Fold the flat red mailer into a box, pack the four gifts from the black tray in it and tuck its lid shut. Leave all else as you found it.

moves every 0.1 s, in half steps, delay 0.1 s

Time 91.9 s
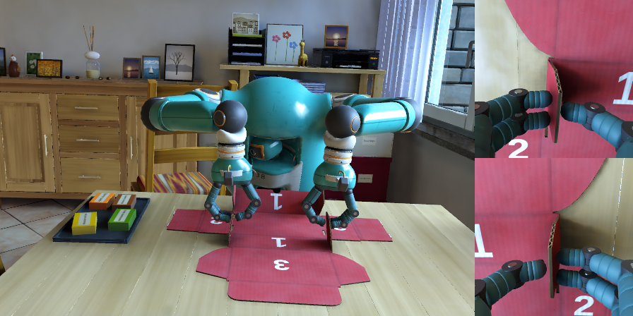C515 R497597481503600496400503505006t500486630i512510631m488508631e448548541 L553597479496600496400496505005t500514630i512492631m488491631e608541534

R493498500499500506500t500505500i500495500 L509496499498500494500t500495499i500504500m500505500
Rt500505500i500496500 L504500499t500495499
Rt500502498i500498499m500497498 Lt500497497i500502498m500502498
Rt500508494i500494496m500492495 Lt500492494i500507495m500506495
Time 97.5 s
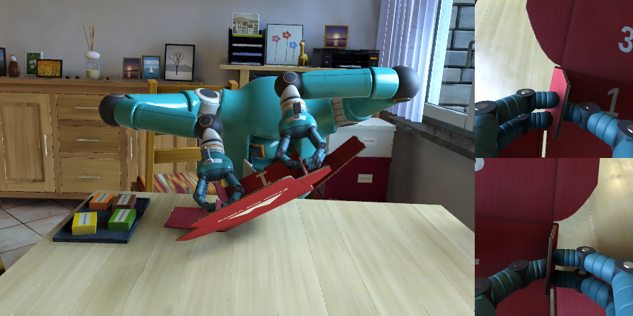C515 R490595490521569431406533505000t500490630i512507630m488504630e411550567 L535564489514572432403524504000t500511631i512497629m488491631e599520538

R488522504499496474500 L500504500499500506500
R504514502500498497500 L539538497499500513500t500483486i500510493
R517506503501498519500 L558562495498500518500
R526500501503498532500 L565576495501500522500
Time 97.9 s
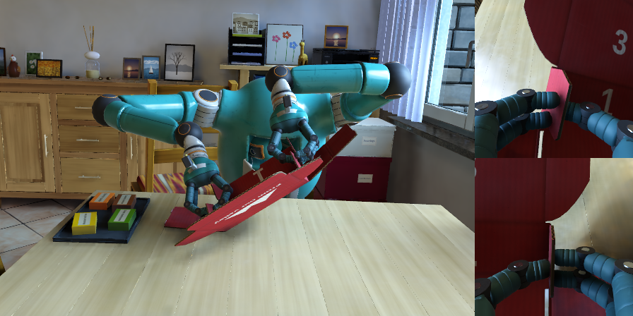C515 R488596490528566430410543504000t500490630i512506630m488504630e409551569 L538566489512572431402521505000t500511631i512497629m488492631e607523538

R530500501502498538500 L561580496502500520500
R532500500502500540500 L553584499501500519500
R530502501503500539500 L544586500501500519500
R527504500503498535500e559488448 L536582499500502517500e555542515
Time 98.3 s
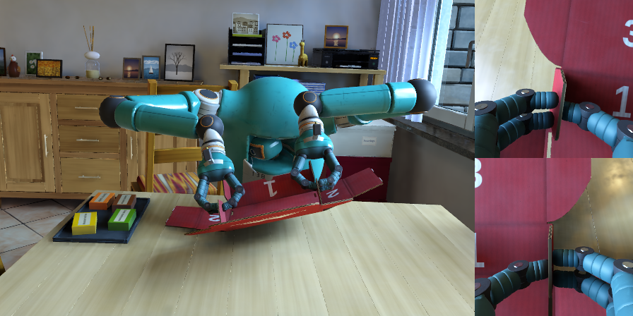C515 R493595490510572431402518505000t500490629i512505630m488505630e420550557 L550583488503573432400508504000t500511630i512496629m488495630e623534540

R524504500501498529500 L529570499500502514500m500511493
R514504500501500519500 L516540501501500509500
R506504501500500507500 L504514499
Ri500489494m500487494
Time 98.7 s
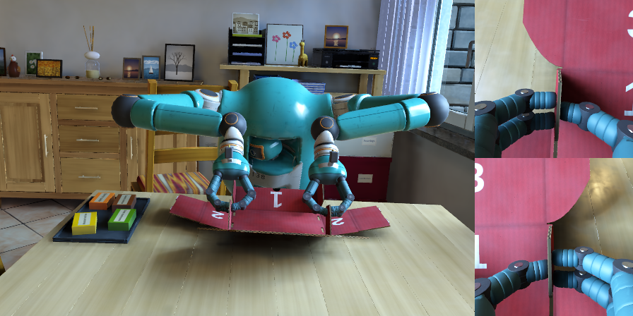C515 R497594490498574432400501505000t500490629i512505630m488505630e427548552 L555594488496573432400500505000t500511630i512496629m488496630e629539542

hold
hold
R501510504504500499500 L502512506504500499500t500485488i500511495m500509494
R503514510510500500500t500513490i500491495m500489495 L501516512510500500500t500486490i500509496m500508495
R502520516514498500500i500492495m500490495 L500520517516500498500t500487491m500508496
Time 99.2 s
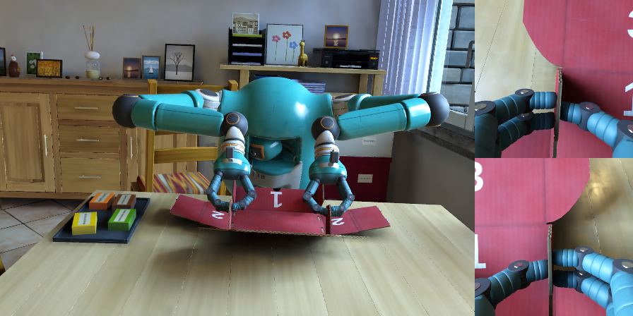C515 R497594491498575433400501505000t500490629i512505630m488504630e427547552 L555594488496574433400499505000t500510630i512496629m488496630e629538542

R501524519517498500500t500512491i500492496m500491495 L502526520520500498500t500488492i500508497m500507496
R501530522521500502500t500511492i500493497m500491496 L502530520521500495500t500489492
R501534522523500505500 L502536520521500492500t500490493i500508496m500508495
R500540520524500510500t500510494i500492496m500490494 L502540520523500488500t500491495
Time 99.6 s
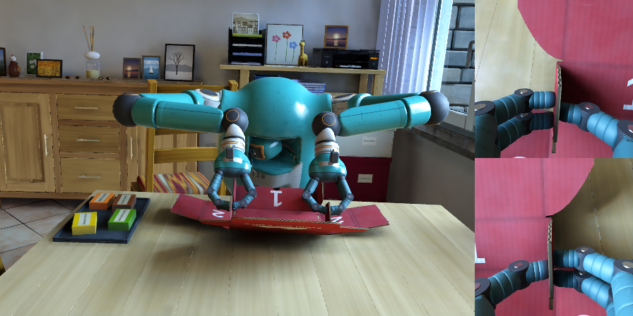C515 R497596495497581442400500505000t500490628i512506629m488505631e428547551 L555595492497581442400500505000t500510628i512495630m488494630e628538542

R499542516522500514500t500509495m500490494 L504542517523498484500
R498544514523500515500 L504544512522498482500
R497546510523500515500t500509496m500491495 L504544509522498482500m500508496
R496544505520502515500i500492497 L503542505520498483500
